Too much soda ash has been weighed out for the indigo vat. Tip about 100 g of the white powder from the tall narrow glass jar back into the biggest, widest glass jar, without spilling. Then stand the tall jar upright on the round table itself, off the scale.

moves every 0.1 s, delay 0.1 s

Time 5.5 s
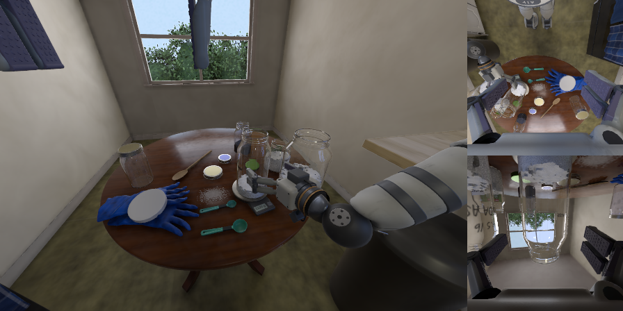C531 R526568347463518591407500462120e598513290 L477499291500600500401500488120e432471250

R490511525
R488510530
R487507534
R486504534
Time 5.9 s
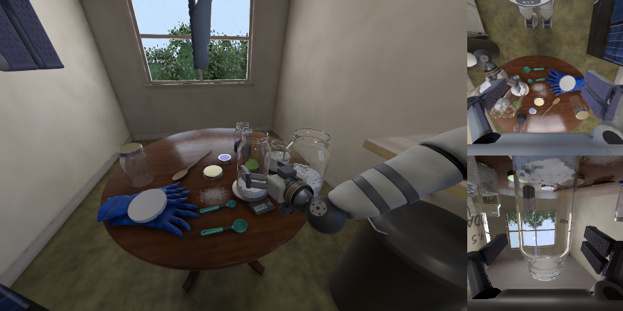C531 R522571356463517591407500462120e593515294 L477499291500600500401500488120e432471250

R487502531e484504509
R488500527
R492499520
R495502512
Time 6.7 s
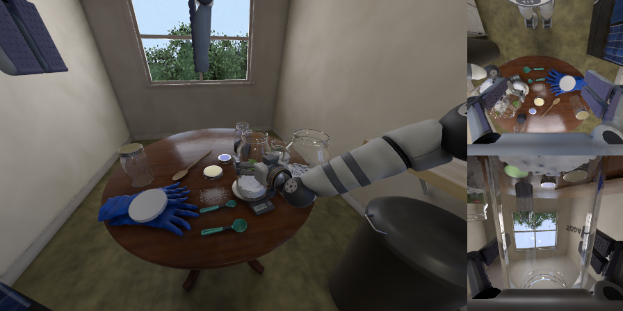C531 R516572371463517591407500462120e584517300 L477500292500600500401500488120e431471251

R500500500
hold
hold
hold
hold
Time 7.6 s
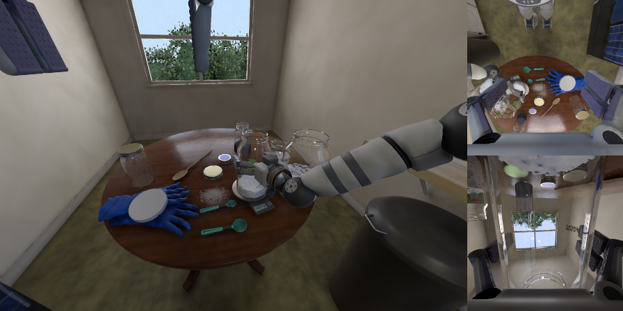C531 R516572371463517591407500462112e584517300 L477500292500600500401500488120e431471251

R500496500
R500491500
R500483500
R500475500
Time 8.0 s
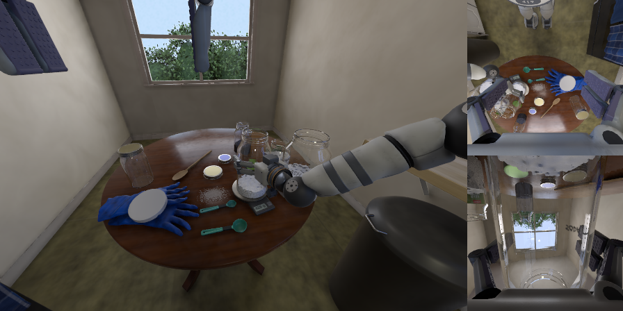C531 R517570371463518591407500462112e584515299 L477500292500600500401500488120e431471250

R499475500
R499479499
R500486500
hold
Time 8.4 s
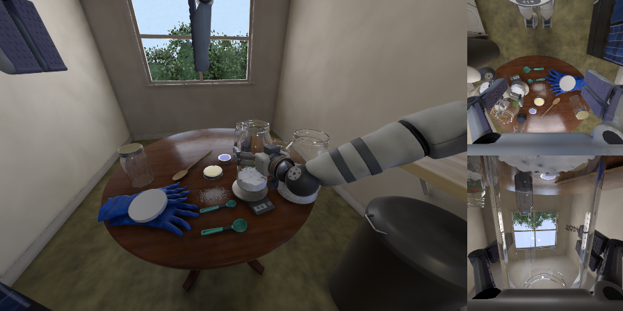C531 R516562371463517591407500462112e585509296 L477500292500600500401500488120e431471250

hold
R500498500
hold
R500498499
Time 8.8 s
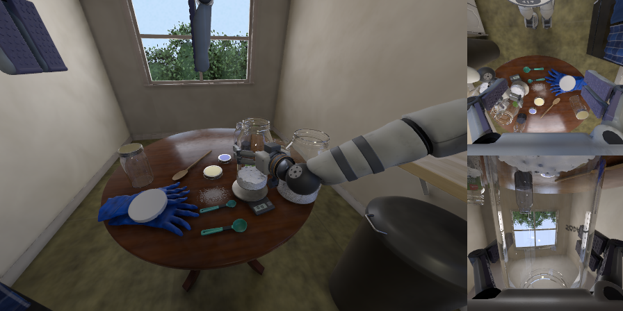C531 R516562371463517591407500462112e585510296 L477500292500600500401500488120e431471250

R502495498499501502500
R505489498497502507500
R508482498495502512500
R510479497494503516500
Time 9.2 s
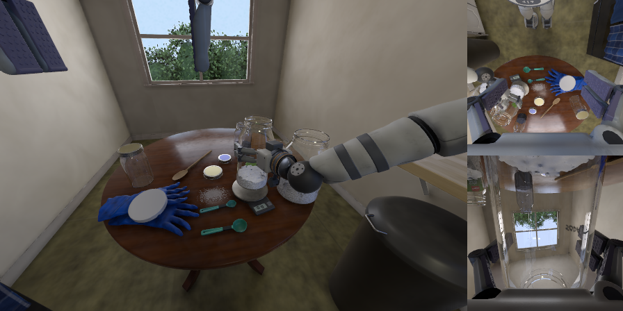C531 R518560371463517591407494464112e587509295 L477500292500600500401500488120e431471250

R511480497494503517500
R510481497494503518500
R509483498494503519500
R510484498494503520500
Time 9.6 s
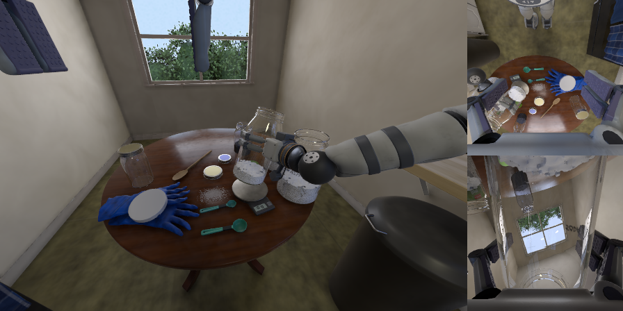C531 R522552370463516591411466470112e596509290 L477500292500600500401500488120e431471250

R509485498494503520500e518512491
R509486497494503519500e517512491
R508487497494503520500e515512492
R508487497494502520500e512509492
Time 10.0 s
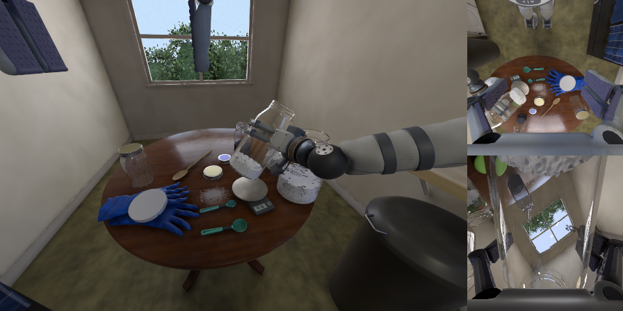C531 R525548369462514592420444476112e601513287 L477500292500600500401500488120e431471250

R508487498494502520500
R509487498495503520500
R509487497495503521500
R508488497495503521500
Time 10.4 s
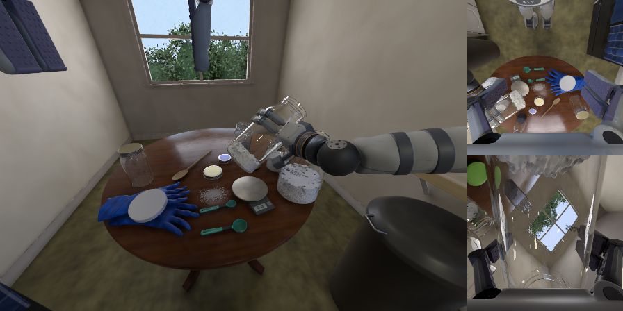C531 R529543368463510592440422484112e607517283 L477500292500600500401500488120e431471250

R508487498495502521500
R508487498495502520500
R507488498495502520500
R506487499495501521500
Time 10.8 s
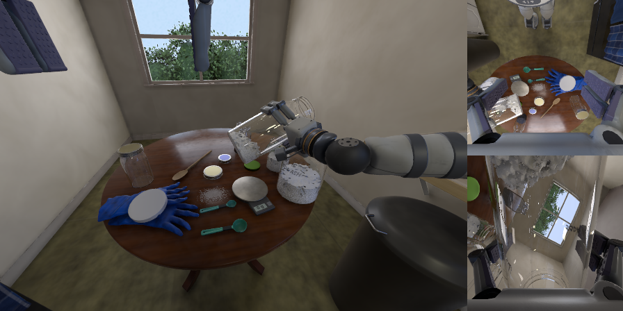C531 R532539367463507593459409490112e610520281 L477500292500600500401500488120e431471250

R505487500495501522500
R506488500495500522500
R507487500495500522500
R508487501495500522500
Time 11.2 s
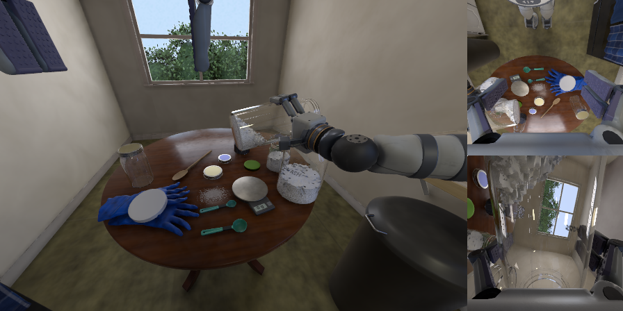C531 R534535367462502593486401497112e612523279 L477500292500600500401500488120e431471250

R508488501496500519500
R506491501497500515500
R504494500498500509500
R502496500499500505500
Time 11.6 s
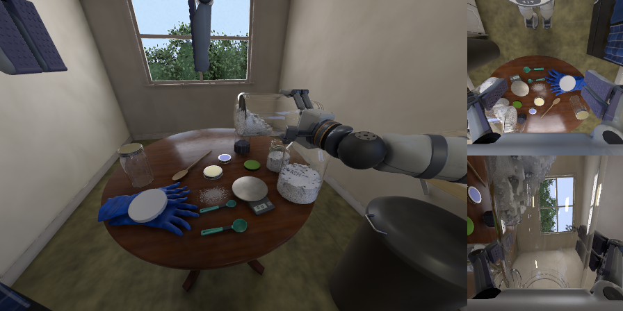C531 R537532368462498593508400501112e614525277 L477500292500600500401500488120e431471250

R500498500499500503500
hold
hold
hold
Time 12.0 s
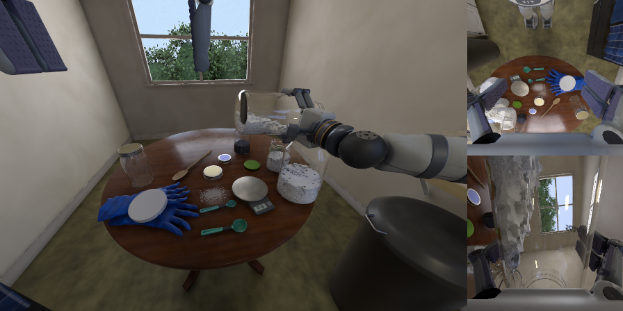C531 R537532368462498593510401502112e614525277 L477500292500600500401500488120e431471250

hold
R499497498
hold
hold
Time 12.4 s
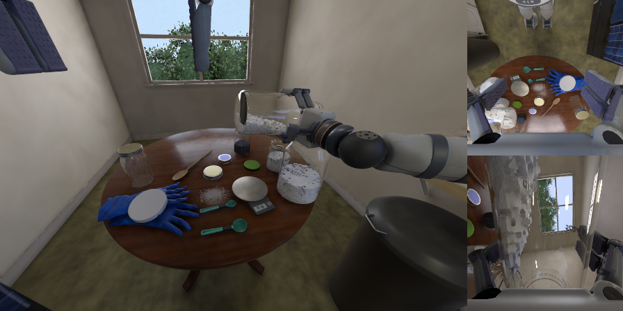C531 R537531368462498593510401502112e614525277 L477500292500600500401500488120e431471250

hold
hold
hold
hold
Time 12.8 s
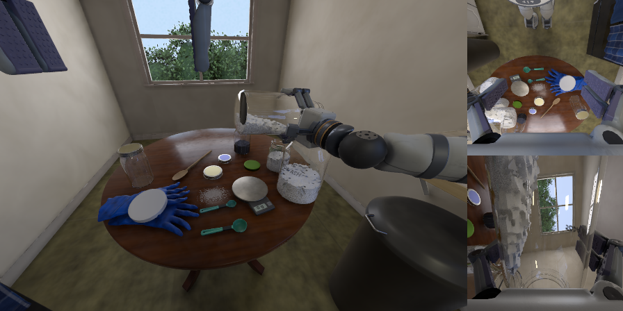C531 R537531368462498593510401502112e614525277 L477500292500600500401500488120e431471250

hold
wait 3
R504494500498500509500
R509490501496500516500
R512487502496500520500
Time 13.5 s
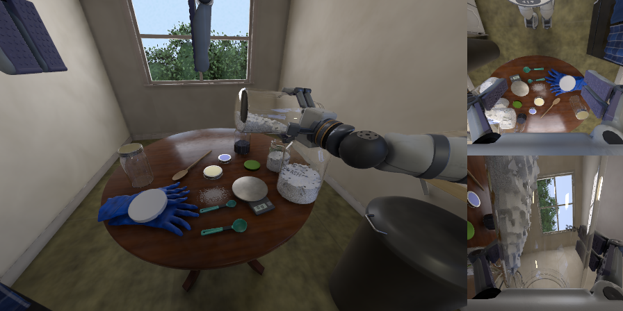C531 R538530368462496593519402504112e615526276 L477500292500600500401500488120e431471250

R512487502496500518500
R509490501497500513500
R506493501498500508500
R503495500499501505500
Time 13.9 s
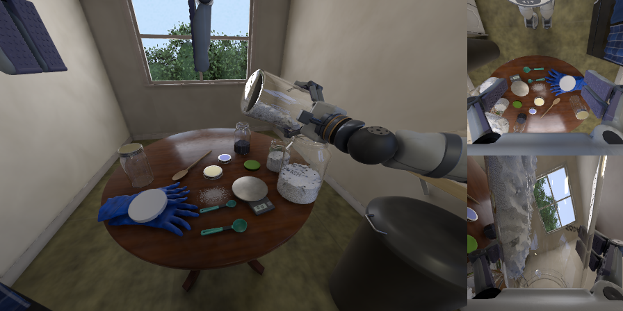C531 R542527369463493593536407508112e617528274 L477500292500600500401500488120e431471250

hold
hold
hold
hold
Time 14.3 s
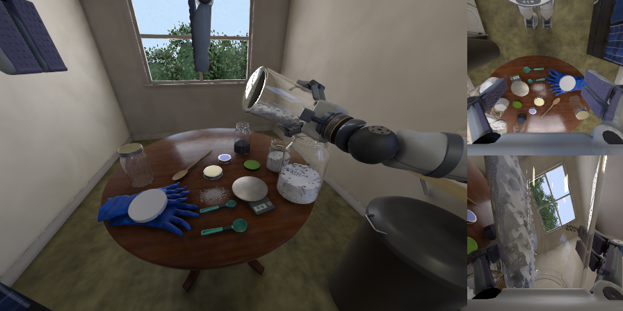C531 R542527369464493593538408508112e617528274 L477500292500600500401500488120e431471250

hold
hold
hold
hold
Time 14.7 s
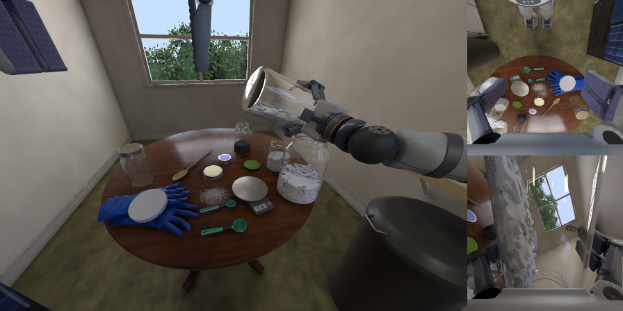C531 R542527369464493593538408508112e617528274 L477500292500600500401500488120e431471250

hold
hold
hold
hold
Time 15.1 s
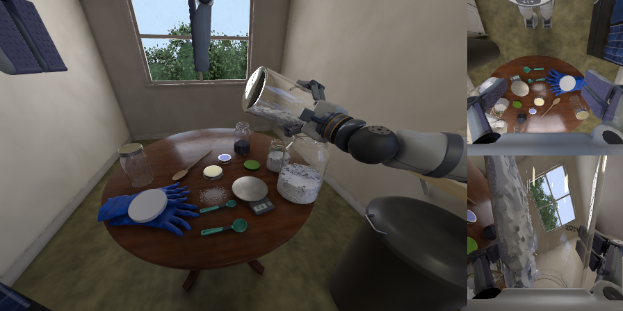C531 R542527369464493593538408508112e617528274 L477500292500600500401500488120e431471250

hold
hold
hold
hold
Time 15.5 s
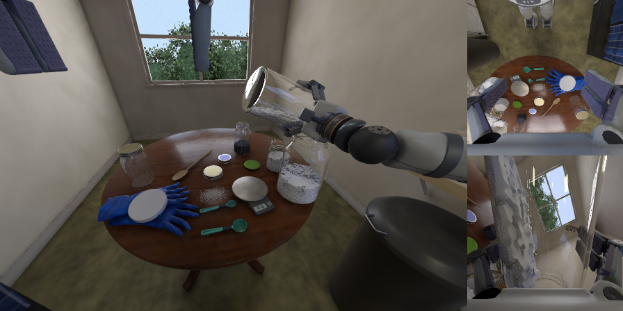C531 R542527369464493593538408508112e617528274 L477500292500600500401500488120e431471250

R501496500499500503500
R503495500499500504500
R503495500499500504500
hold
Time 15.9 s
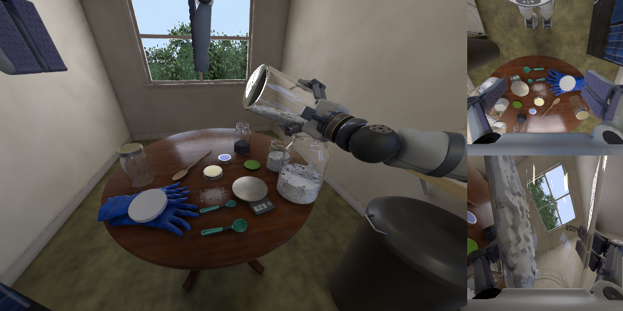C531 R543526369464493593540409509112e617528274 L477500292500600500401500488120e431471250

hold
hold
hold
hold
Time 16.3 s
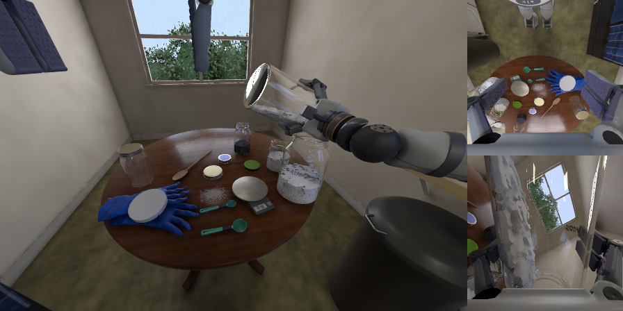C531 R543526369464493593541409509112e617528274 L477500292500600500401500488120e431471250

hold
hold
hold
hold
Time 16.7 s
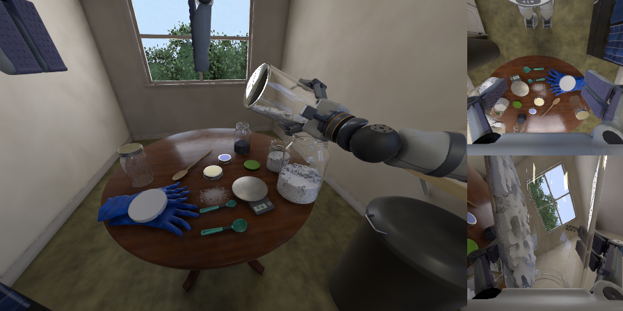C531 R543526369464493593541409509112e617528274 L477500292500600500401500488120e431471250

hold
hold
R495502499501500495500
R490506498503500489500
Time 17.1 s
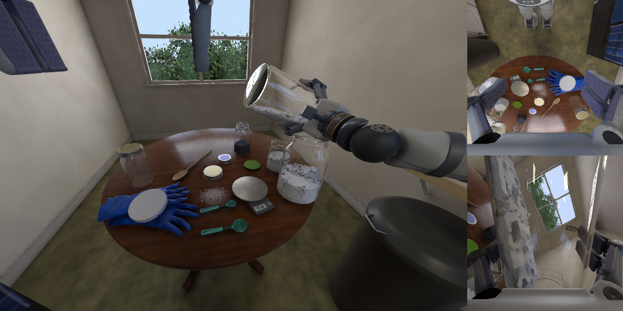C531 R543526369464493593541409509112e617528274 L477500292500600500401500488120e431471250

R487509497504500485500
R488508496503500485500
R490507496503499485500
R491505497503499487500
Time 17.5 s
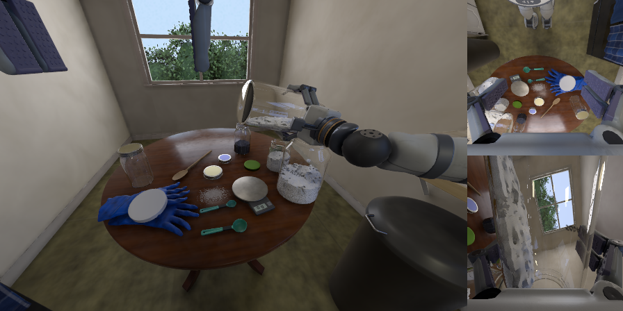C531 R538530368463496593520402504112e615526276 L477500292500600500401500488120e431471250

R494503499502500492500
hold
hold
hold
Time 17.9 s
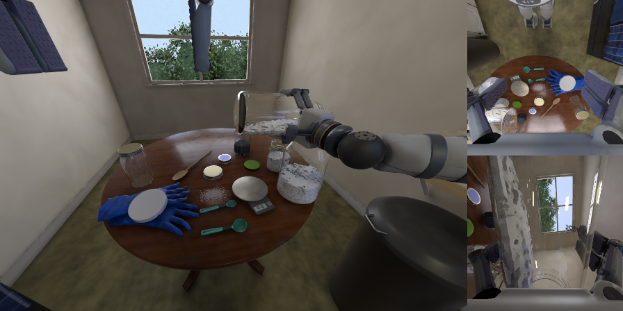C531 R536532368462498593509400501112e614525277 L477500292500600500401500488120e431471250

hold
hold
R500498499
R499499499500500499500
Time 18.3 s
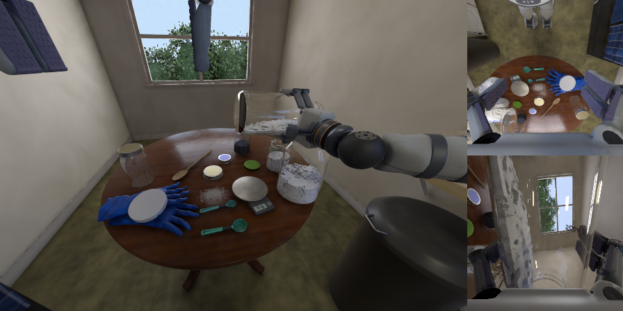C531 R536531368462498593509400501112e614525277 L477500292500600500401500488120e431471250

R497501498501500495500
R494504498502500490500
R493506498503500486500
R492508498503500483500
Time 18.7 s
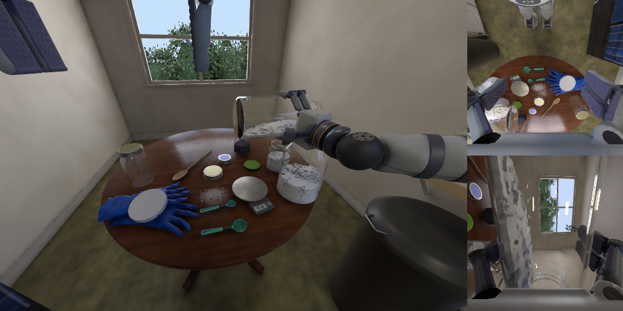C531 R535534368462500593496400499112e613523278 L477500292500600500401500488120e431471250

R493508498504500482500e495496505
R494508498504499482500
R494508498503499483500
R494507499504499483500
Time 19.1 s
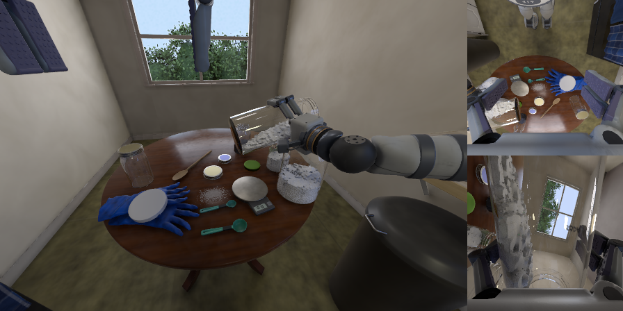C531 R533537367462504593473404494112e612522280 L477500292500600500401500488120e431471250

R493506500504498483500
R492506500504497482500
R492506500504497482500
R491505500505498483500
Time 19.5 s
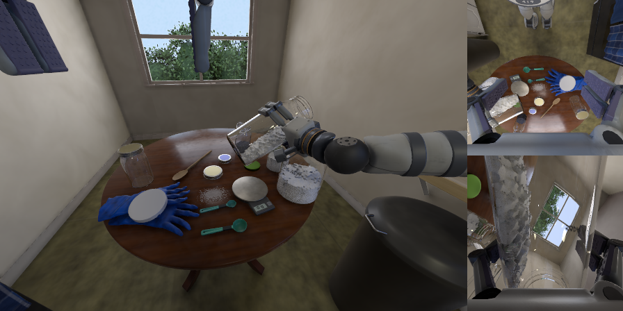C531 R530541367462509592449415487112e609519281 L477500292500600500401500488120e431471250

R492505501505498483500
R491506501505497483500
R491507500504497483500
R491507500505497483500
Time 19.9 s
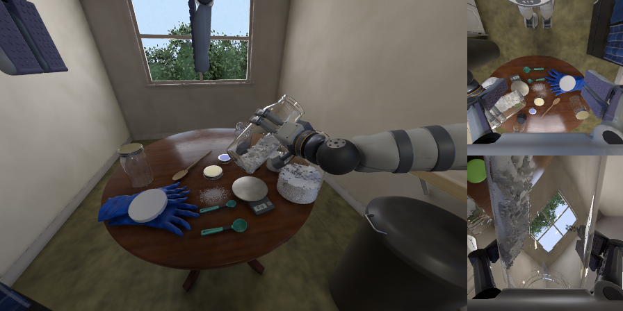C531 R526544368461512591430432479112e605515284 L477500292500600500401500488120e431471251

R490507500505497482500
R490509501506497482500
R491510501506498482500
R492512501506498482500
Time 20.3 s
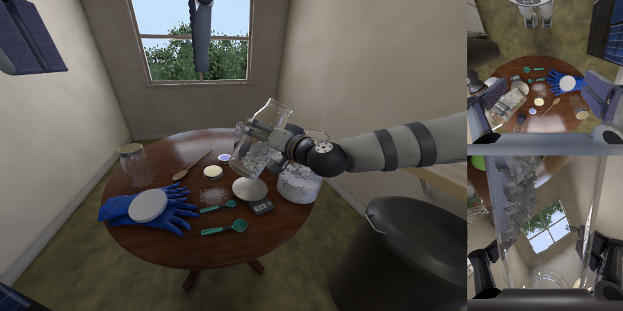C531 R522548369462515591415457471112e598510288 L477500292500600500401500488120e431471250

R491514500506497482500
R492516500506497483500e485499510
R492520500506497483500e484501511
R493524500506498483500e483505513
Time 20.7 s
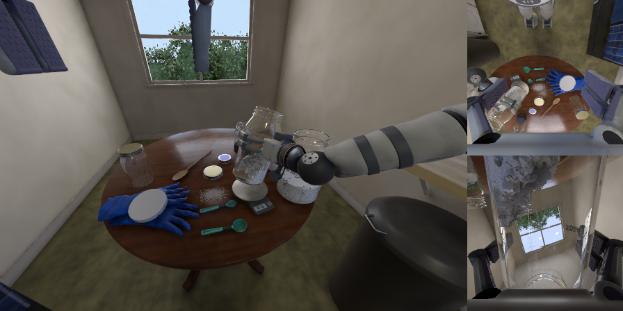C531 R519554369462516591409479465112e594508291 L477500292500600500401500488120e432471250

R493531500505498486500e482510515
R495536499503498490500e485517515
R497531500501499495500e489518512
R499522500e494512507
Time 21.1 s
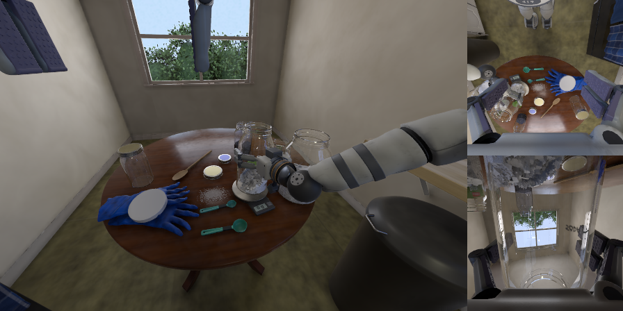C531 R517567369462516591407498462112e587513297 L477500292500600500401500488120e432471250

R500515498e497509504
R500508499e499505502
R501502499
hold
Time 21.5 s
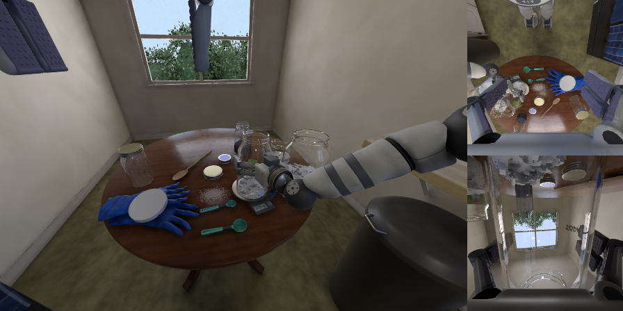C531 R517572370463517591407499462112e585517300 L477500292500600500401500488120e431471251

R501502499
hold
hold
R500499500499500502500
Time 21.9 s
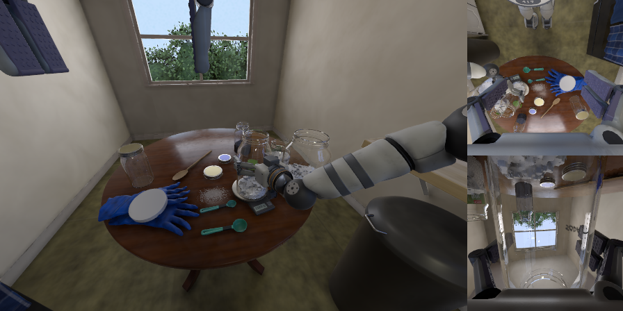C531 R517572370463517591407499462112e585517300 L477500292500600500401500488120e431471251

hold
hold
hold
hold
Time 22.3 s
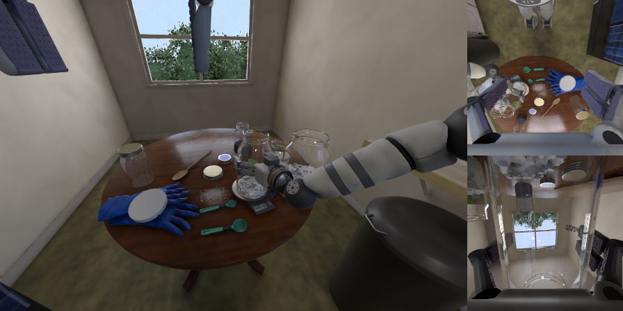C531 R517572369463517591407499462112e585517299 L477500292500600500401500488120e431471251

R500499500
hold
hold
hold
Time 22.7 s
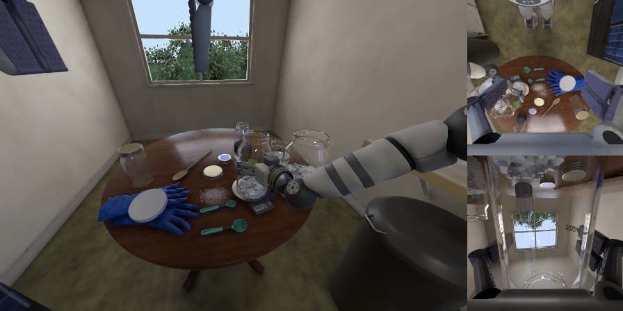C531 R517572370463517591407499462112e585517299 L477500292500600500401500488120e431471251

R500500500500500500510
hold
hold
hold
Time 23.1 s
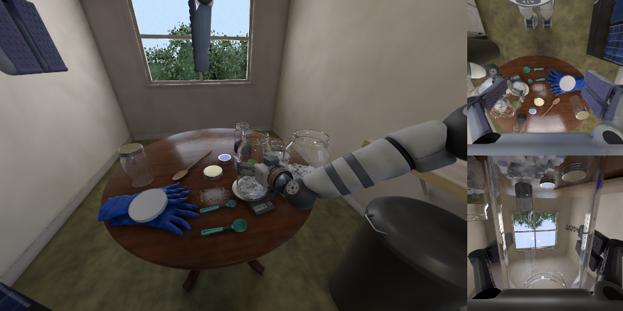C531 R517572370463517591407499462115e585517300 L477500292500600500401500488120e432471251

hold
hold
hold
hold
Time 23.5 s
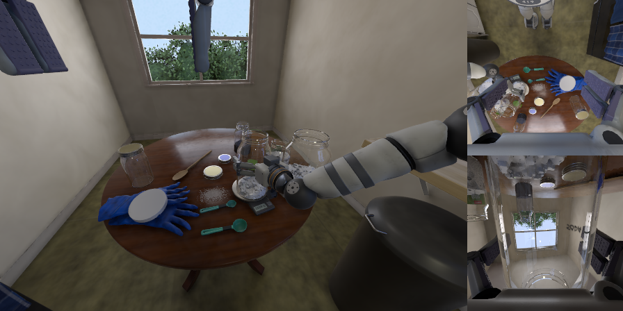C531 R517572370463517591407499462120e585517300 L477500292500600500401500488120e431471251

hold
hold
R500500500500500499500
hold
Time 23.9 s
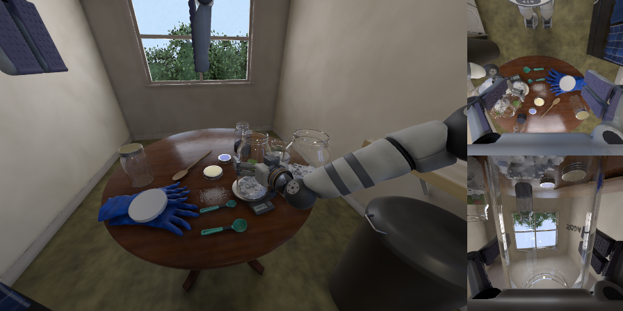C531 R517572370463517591407499462120e585517299 L477500292500600500401500488120e431471251

hold
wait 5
R500500500501500500476
hold
hold
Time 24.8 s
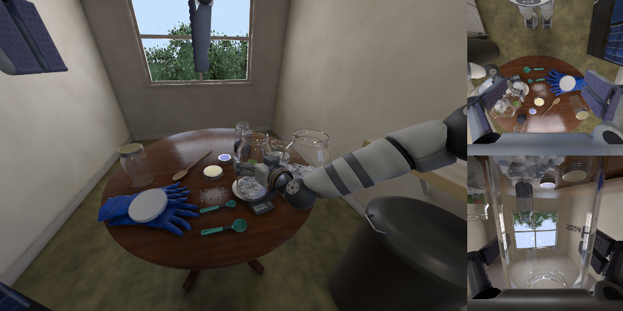C531 R517572370463517591407500462120e585517300 L477500292500600500401500488120e431471251

hold
hold
hold
hold
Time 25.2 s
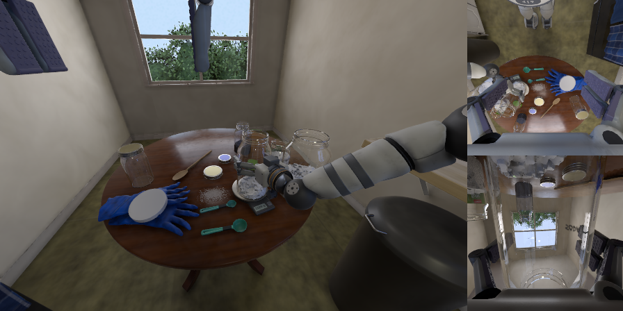C531 R517572370463516591407500462112e585517300 L477500292500600500401500488120e431471251

R500495500
R499489500
R489478500500498500500
R475466501501496500500
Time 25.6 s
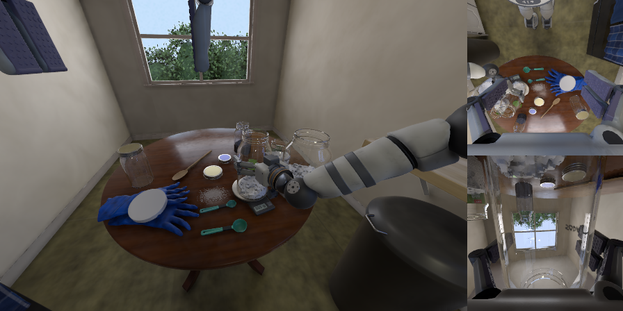C531 R516571369463517591407500462112e585516299 L477500292500600500401500488120e431471250

R460467500501494500500
R452476500501494500500
R448488500500493500500
R447496500500493500500
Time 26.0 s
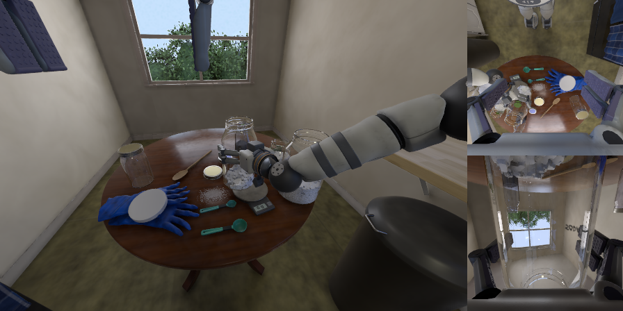C531 R498560370455517588411500454112e574509301 L477500292500600500401500488120e432471250

R450506500500493500500e466511512
R453516499500494500500e467520513
R465527499500496499500
R476533499500497499500
